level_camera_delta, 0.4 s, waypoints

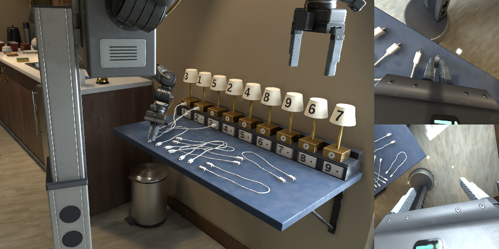R 281 112 753, 0 100 0, 35 0 -94, 110. L -147 581 1457, -24 89 -38, -85 0 53, 12. Base. Camera 604, 1 33 94, 100 -3 0

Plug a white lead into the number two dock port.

R500500500 L515468520500473500488 B500500500
